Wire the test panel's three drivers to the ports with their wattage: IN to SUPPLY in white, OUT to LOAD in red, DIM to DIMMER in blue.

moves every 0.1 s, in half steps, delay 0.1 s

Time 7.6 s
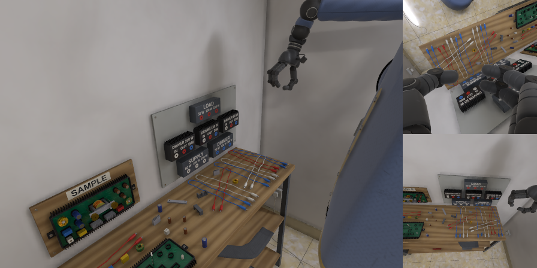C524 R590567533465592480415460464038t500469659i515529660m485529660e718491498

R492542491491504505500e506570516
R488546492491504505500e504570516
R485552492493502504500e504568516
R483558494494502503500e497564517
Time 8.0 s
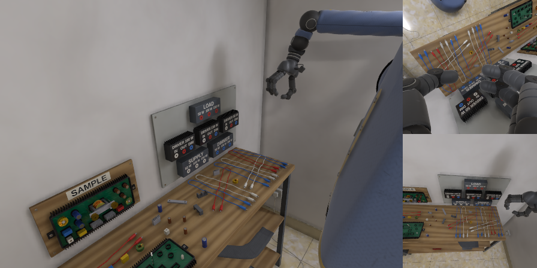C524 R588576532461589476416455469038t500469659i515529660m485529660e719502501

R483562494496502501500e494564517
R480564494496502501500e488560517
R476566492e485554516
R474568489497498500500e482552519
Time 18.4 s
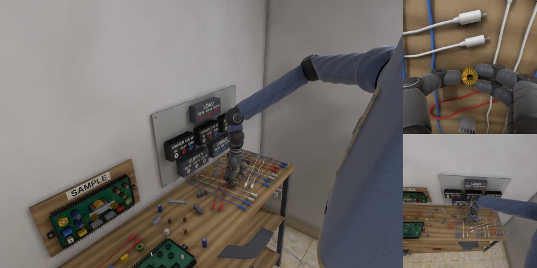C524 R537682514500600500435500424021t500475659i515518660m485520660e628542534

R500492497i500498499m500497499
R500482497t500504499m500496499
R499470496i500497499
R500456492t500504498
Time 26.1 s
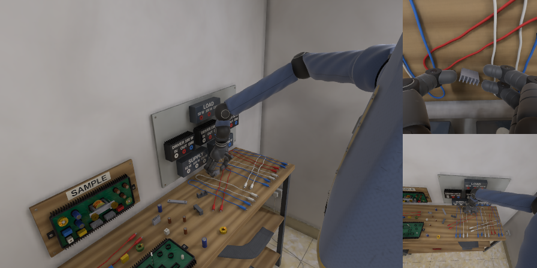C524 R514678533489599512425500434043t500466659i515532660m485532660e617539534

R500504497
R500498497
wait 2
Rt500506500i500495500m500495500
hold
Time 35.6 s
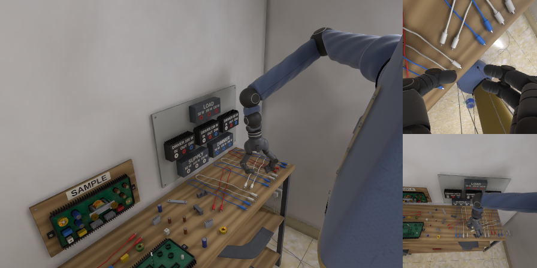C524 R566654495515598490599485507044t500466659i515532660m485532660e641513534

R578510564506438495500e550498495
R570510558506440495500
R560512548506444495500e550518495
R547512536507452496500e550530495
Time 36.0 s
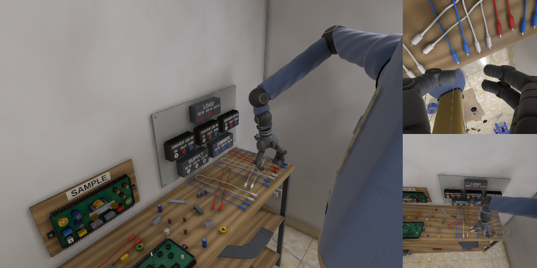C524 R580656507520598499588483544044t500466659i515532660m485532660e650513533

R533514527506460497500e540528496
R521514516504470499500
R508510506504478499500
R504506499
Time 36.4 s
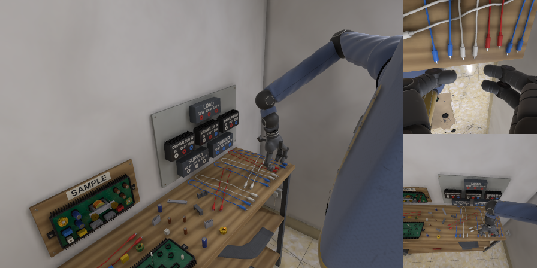C524 R589660514520598508569480569044t500466659i515532660m485532660e657518532

R500498497501496499500
hold
hold
R502508493t500504500i500497500m500498500e510516499
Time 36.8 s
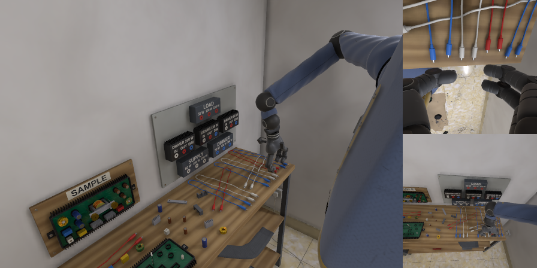C524 R589660514520597510566479572044t500466659i515532660m485532660e657518533

R502522490t500512500i500489500m500489500e506522500
R505534487t500513500i500488500m500488500
R503540486501502501500t500507500i500493500m500493500
R503550483t500499499i500499499m500500499e504548502
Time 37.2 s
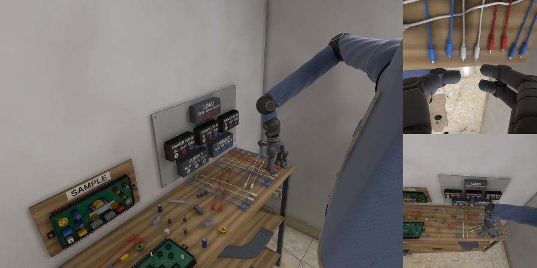C524 R589665513520597510566479572027t500475659i515524660m485525660e656522533

R503554486499502501500t500497500i500497500m500497500
R505550490t500501500
R502538496t500504500e500534497
R502526496501500501500t500501500i500499500m500499500e509530497
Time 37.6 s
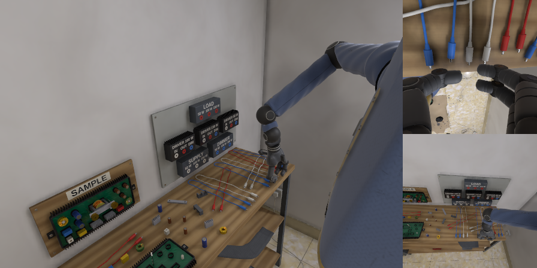C524 R590677510520598509568480571023t500475659i515521660m485521660e654530533

R502518496t500502499i500498499m500498499e513528496
R493506501t500499500i500499500m500499500
R488500508t500502499i500498499m500498499
R484500512t500503499i500497499m500497499
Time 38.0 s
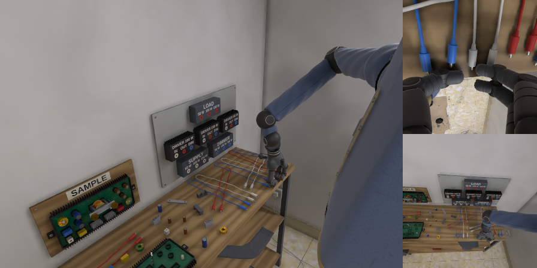C524 R590681511520598509568480571018t500478658i515519660m485519659e655535533

R484498515
R485498514t500500502i500501501m500501501
R485498511i500502501
R485498511t500498503
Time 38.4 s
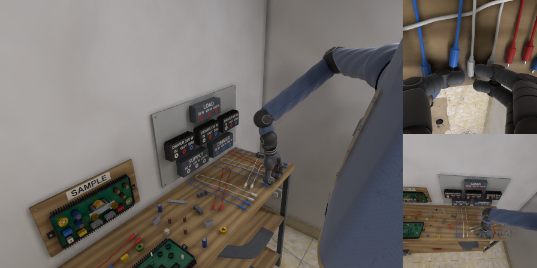C524 R587681514519598509568480571013t500481657i515516659m485517659e653535533

R484498512
R484498512
R487498512
R493500507
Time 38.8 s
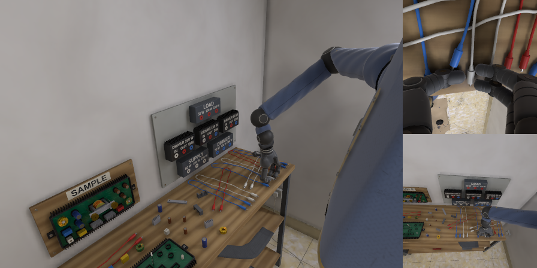C524 R583681517519598509568480571015t500481659i515518660m485519660e650535534

R497502500t500498501
R500502497
Rt500497502
hold
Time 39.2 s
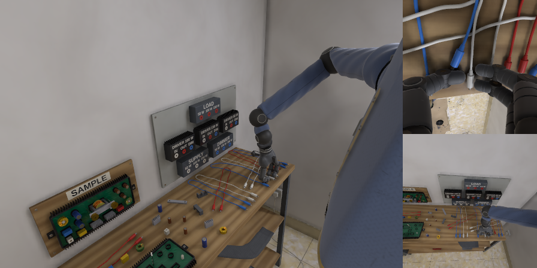C524 R582681518519598509568480571015t500481658i515518660m485519660e650535534

hold
Rt500504501i500495500m500495500
hold
Rt500504500i500495500m500495500
Rt500504500i500495500m500495500
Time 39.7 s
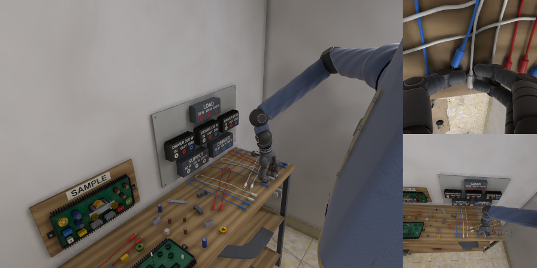C524 R582681518519598509568480571008t500484658i515514660m485515660e650535534

Ri500495500m500501500
Rt500499500i500495500m500501500
Rt500499500i500499500m500499500
Rt500502499i500498499m500496499
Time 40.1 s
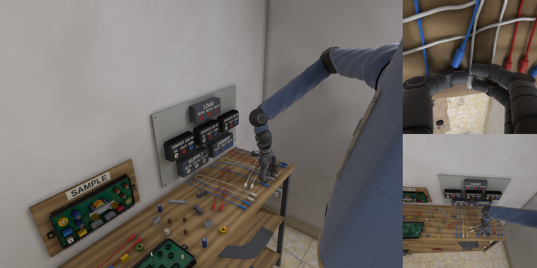C524 R582681518519598509568480571004t500486658i515510660m485515660e650535534

R502494496
R500482497i500499499
R495466494500506500500t500503499i500498499m500496499
R488452492500514500500t500504498i500497498
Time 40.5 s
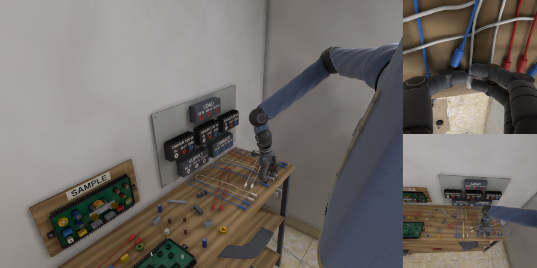C524 R582680518519598510568480571004t500485658i515510660m485513660e650534534

R476444492500526500500m500495498e489476502
R462442489499542501500t500505497e484476504
R450444484497556503500t500506497i500496498e479482503
R440448479496566504500m500494497e476488506
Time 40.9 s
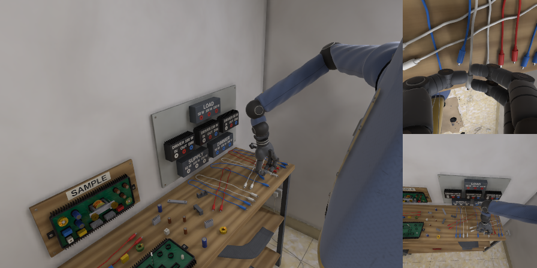C524 R577669517520598505580481556004t500485659i515510660m485513660e649530534

R432452476496572504500e473492503
R430458472498574504500t500507496i500495497m500493497e473498503
R428464469500574506500e476500503
R425468469498574507500t500508496i500494497
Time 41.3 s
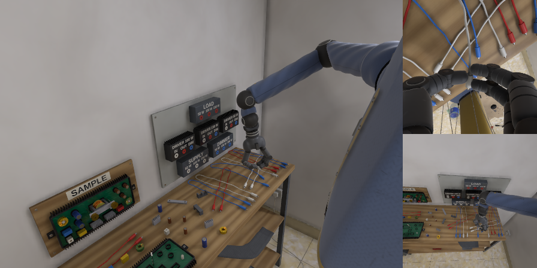C524 R563660512517598493598484508003t500485659i515510660m485513661e643527535

R423472470498574507500t500509495m500492496
R423478470500572506500
R422482469501574507500t500510494i500493496m500491495e473510503
R422486469503574506500
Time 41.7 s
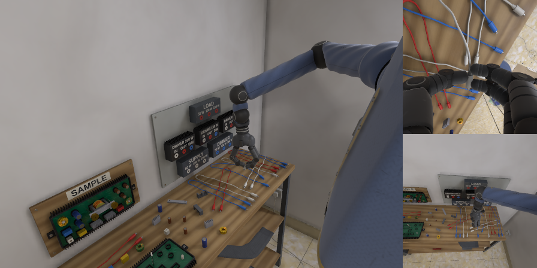C524 R543654505506599486585488449003t500486659i515510660m485513661e635529535

R422486469503574506500
R423490470503574506500t500511493i500492495m500490494
R423492473504576507500e460516498
R422494474505576506500e452512498
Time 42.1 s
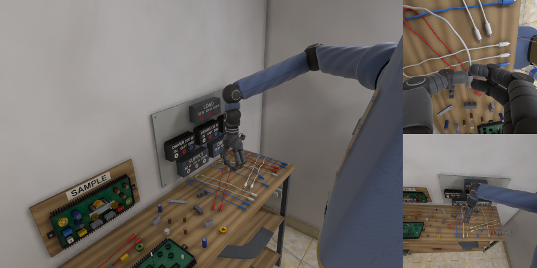C524 R528652500497599488552491415003t500486659i515509660m485513661e629531535

R422498477504576504500t500513492i500491494m500489494e442512496
R422502480506576503500
R421500486506576503500
R427508489506576503500t500514492i500489494m500487494
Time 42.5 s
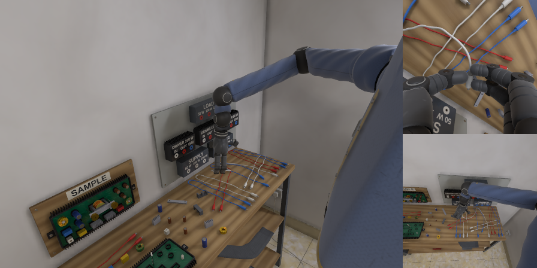C524 R509652496490599497491496401003t500486659i515509660m485513661e611535534

R431510496506572500500
R436512505506566500500t500515491m500486493e424516483
R444514511506552500500t500516490i500488493m500486492
R451514518503532500500
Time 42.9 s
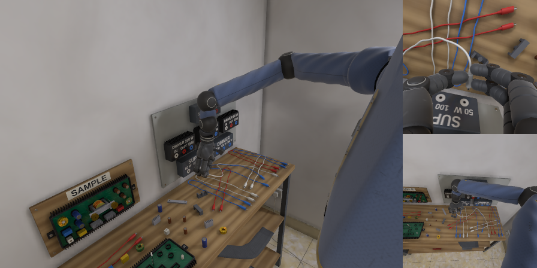C524 R494655497491599506443499418003t500486659i515509661m485513661e594538530

R461512520501516501500t500517489i500487492m500485491
R474508519501506501500
R485502511t500518488i500486491m500484491
hold
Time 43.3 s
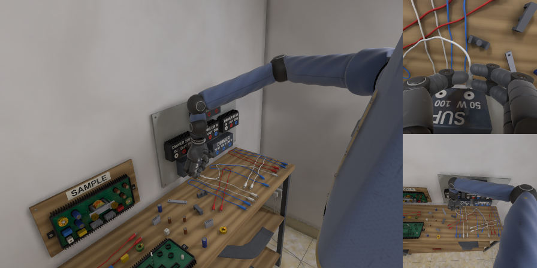C524 R487658501492599507434500425002t500486660i515509661m485513661e590540529

R499498499
R500498497t500519487i500485491m500483490
hold
R499498499
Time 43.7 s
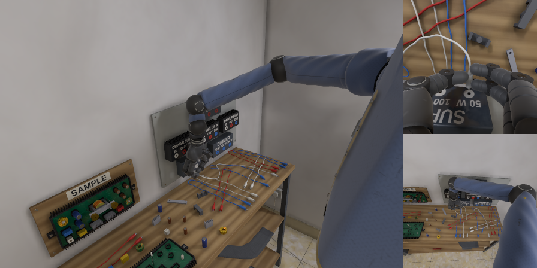C524 R486658501491599508434500425002t500486660i515509661m485513661e589540529

R496498501t500520486i500484490m500481490
R493498501500498500500
R491498503500496500500t500521485i500483489m500481489
R491496503
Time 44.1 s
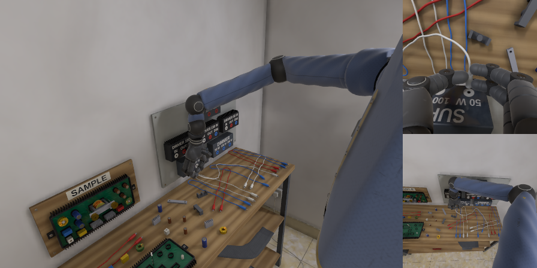C524 R484659502491599507435500424002t500486660i515509661m485513661e588540528

R493496504t500522484i500482488m500480488
R493496504
R493496504t500523483m500479487
R491496505
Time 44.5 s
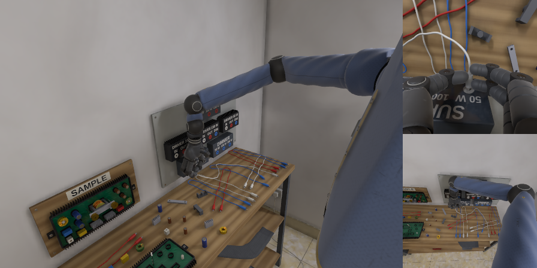C524 R483659504491599507435500424002t500486660i515509661m485513661e588540528

R490496507
R488494508
R487494509
R485494511
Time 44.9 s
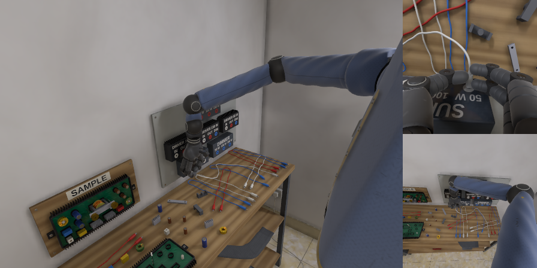C524 R482659504492599507436500423002t500486660i515509661m485513662e587541528

R484494512
R485494511e489492497
R483494513e489494497
R481494515
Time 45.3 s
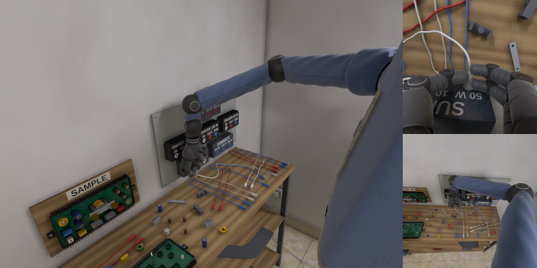C524 R481659505492599507436500423002t500486660i515509661m485513662e585540527

R499498499500500500500
R500496500501500501500
hold
R499496499
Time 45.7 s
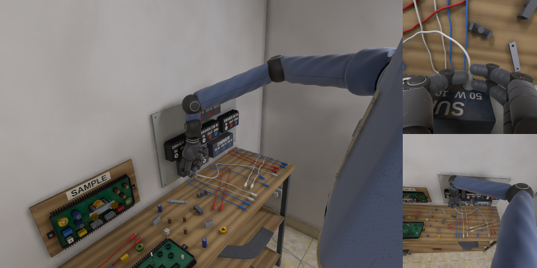C524 R481659505492599507436500423002t500486660i515509661m485513662e586540527

hold
hold
R500496497
hold
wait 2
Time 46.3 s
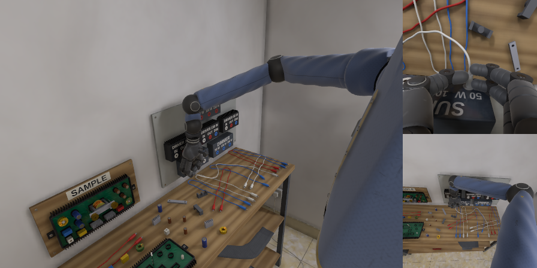C524 R481659505492599507436500423002t500486660i515509661m485513662e586540528

Rt500523483i500481488
Rt500520486i500485490m500482489
Rt500509493i500495495m500492494
Rt500498498i500506499m500502498
Rt500495499i500508499m500504498
Rt500494499i500509500m500504499
Rt500496500i500505500
Rt500499500i500502500
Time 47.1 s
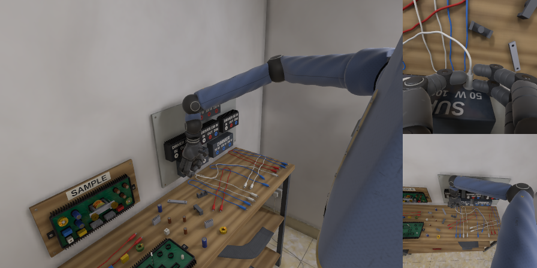C524 R481659505491599507436500423011t500482658i515516660m485516660e586540528

hold
R506490495
R510478490i500499500
R519470482501492501500
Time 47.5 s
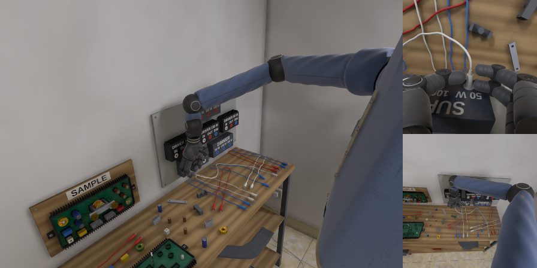C524 R482658505491599507436500423014t500481658i515518660m485517660e587539528

R528468474500482500500
R536472472497464500500
R541474470497448500500
R547478468496436498500e552482515
